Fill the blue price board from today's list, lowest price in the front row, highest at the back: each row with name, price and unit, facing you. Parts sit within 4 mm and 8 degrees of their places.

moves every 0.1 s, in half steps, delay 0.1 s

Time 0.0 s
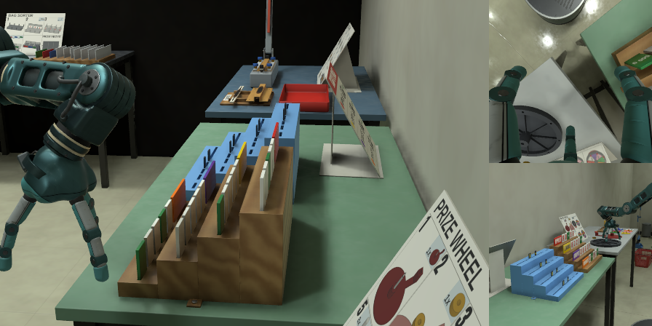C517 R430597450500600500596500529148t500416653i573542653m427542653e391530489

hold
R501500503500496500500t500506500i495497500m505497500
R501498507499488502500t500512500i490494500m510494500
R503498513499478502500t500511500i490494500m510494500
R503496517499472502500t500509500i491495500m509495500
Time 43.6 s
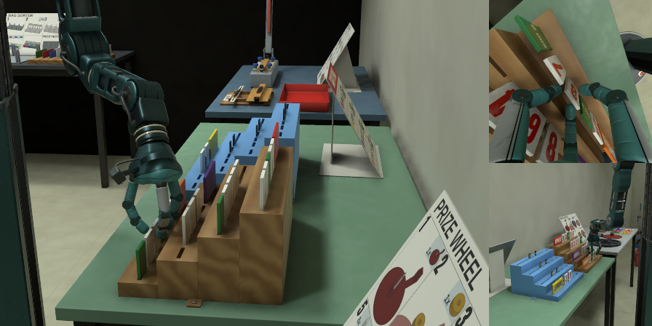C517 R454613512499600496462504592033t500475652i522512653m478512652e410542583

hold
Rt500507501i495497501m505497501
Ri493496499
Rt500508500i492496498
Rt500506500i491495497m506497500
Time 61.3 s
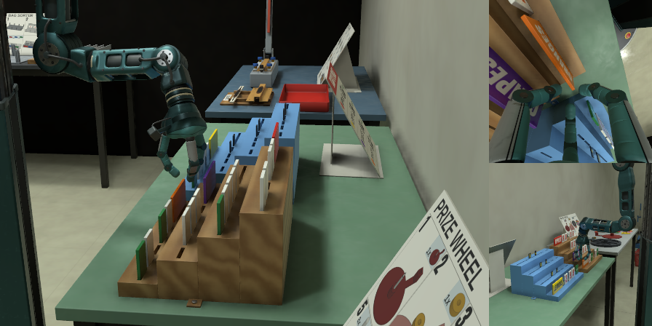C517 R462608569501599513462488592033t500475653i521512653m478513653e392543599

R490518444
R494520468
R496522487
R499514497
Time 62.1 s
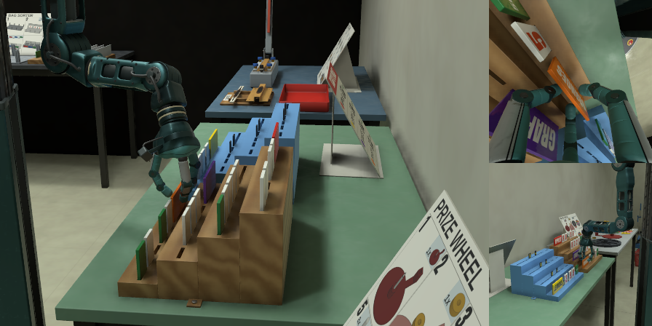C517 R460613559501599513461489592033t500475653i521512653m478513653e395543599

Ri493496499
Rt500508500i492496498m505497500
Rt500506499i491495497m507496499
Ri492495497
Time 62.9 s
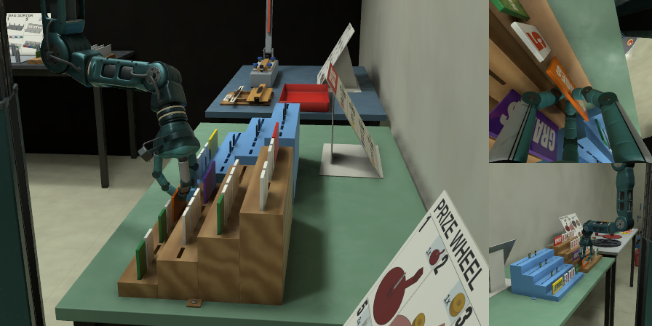C517 R460613559502599513461489592011t500485653i510506650m487508653e395543599

Rt500505498m506497496
Rt500505498m506496496
Rt500506498m507496497
R500498500
R500486500
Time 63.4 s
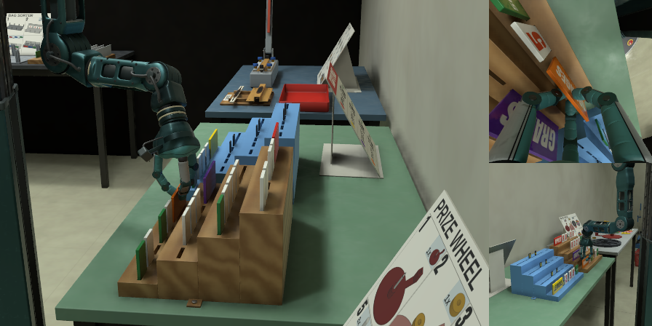C517 R460613559501599512461489592009t500487653i510506651m488507652e395543599

R502468501
R503444504
R504426511
R510422530
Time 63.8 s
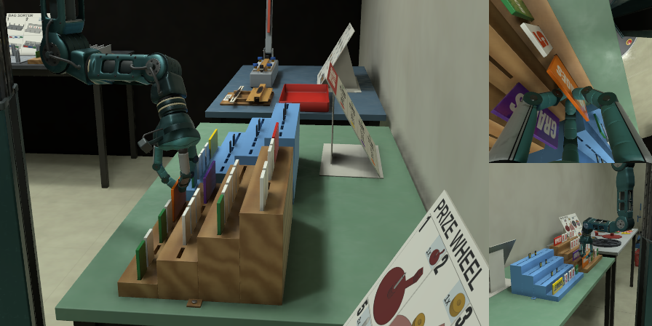C517 R460605560502599512461489592009t500487652i510506651m489507652e394543599

R516432553502500501500
R520456580
R525480600
R527496610504500500500
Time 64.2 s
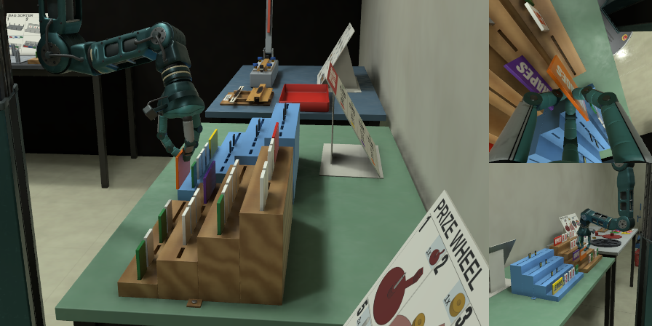C517 R463593569502599512462489592009t500487652i510506651m489506652e393543598

R529498611
R527496610504502500500
R527496610
R529496611
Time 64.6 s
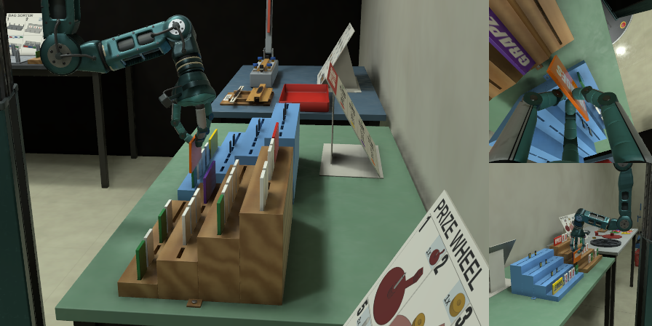C517 R469592592502599513462488592009t500487652i510506651m489506652e396544595

R529496611504500500500
R529496611
R529498611
R529496611504498502500
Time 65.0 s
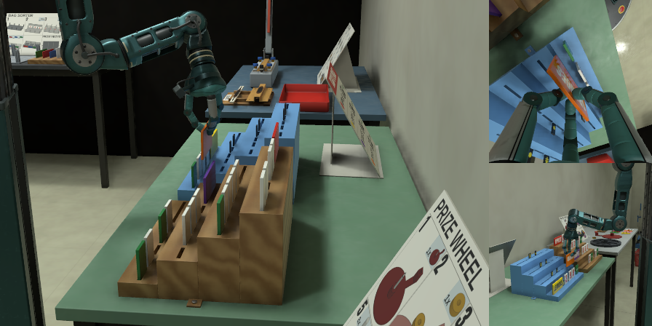C517 R475591618502599515462487592009t500487652i510506651m489506652e409543600

R527496610
R527494610504500500500
R527494610
R528494608
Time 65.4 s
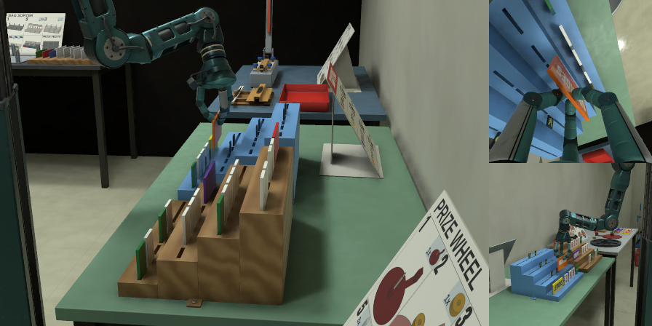C517 R481591641502599516462486591009t500487652i510506651m489506652e421540611

R526496607502498501500
R527496606
R530498596
R535510565503500499500
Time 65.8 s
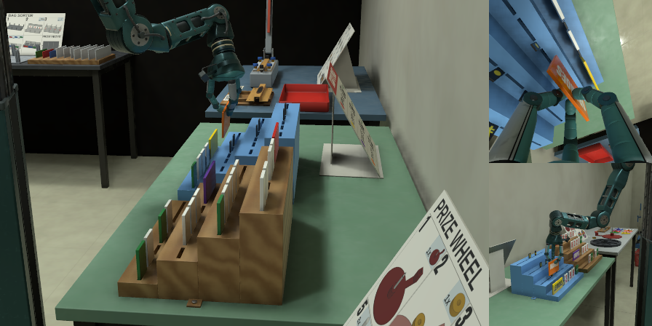C517 R486590663501599517461485591009t500487652i510506651m489506652e432532626

R536524531
R523530507
R509526500
R502516496
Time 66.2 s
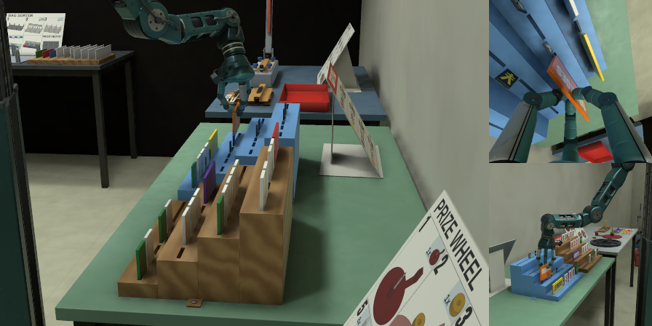C517 R492594670501598517461484591009t500487652i510506651m489506652e437528630

hold
hold
hold
hold
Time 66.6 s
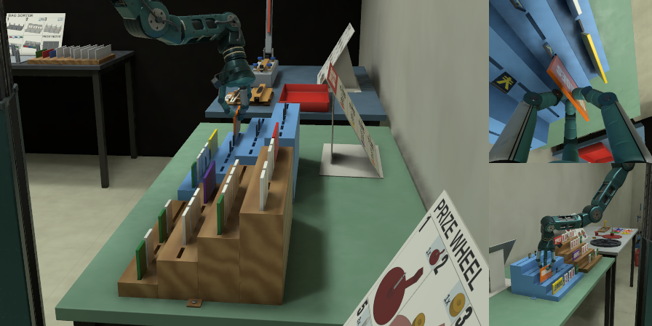C517 R492596670502598518461484591009t500487652i510506651m489506652e437528630

R498500499499500497500
R497502501498500495500
R497508501498500495500
R498512499
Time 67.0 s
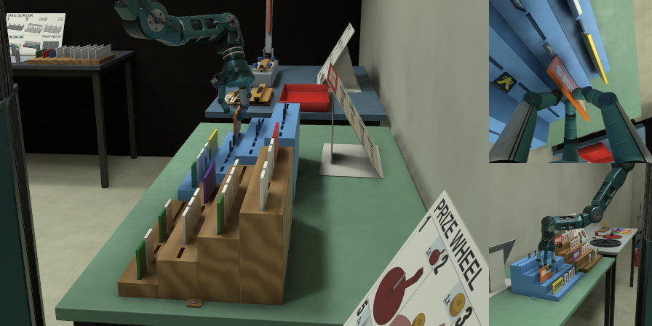C517 R492597670504598517461486591009t500487652i510506651m489506652e436528630

R499512497
R501508498
R502508501496500500500
R501508503493500501500
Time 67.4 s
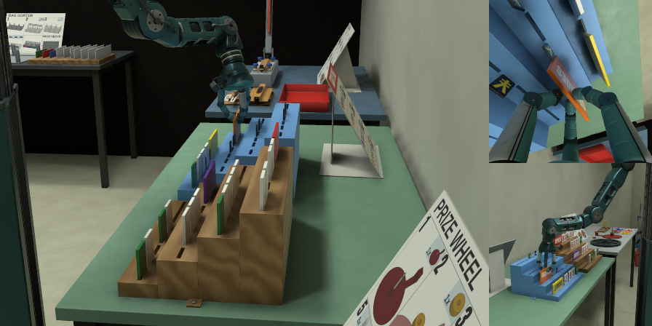C517 R492599669505598517461486591009t500487652i510506651m489506652e436528630

R500506504495500502500
R499502502497500501500
hold
hold
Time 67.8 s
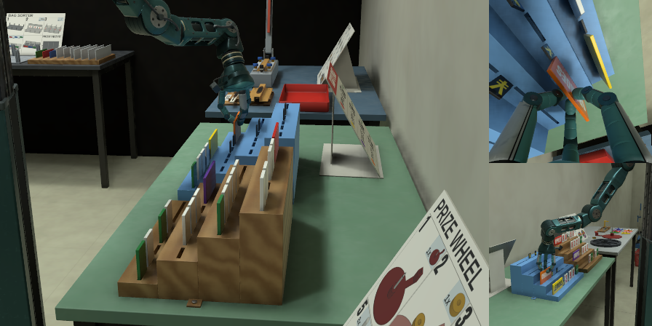C517 R492600670504599513461489591009t500487652i510506651m489506652e437526633

hold
R500500500
R500502500t500499500i494497497m499500500
R501508503497500501500i498499499
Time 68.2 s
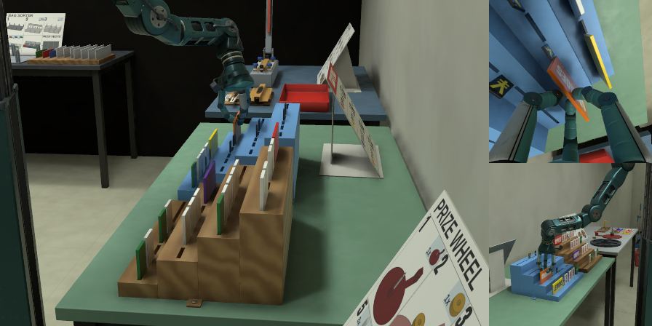C517 R492600670504599513461489591009t500487652i510506651m489506652e437526633

R501512503i501500500
R501510503497500501500i501501500
R500508500t500499500i501501500m499501500
Rt500497500i502501500m498501500
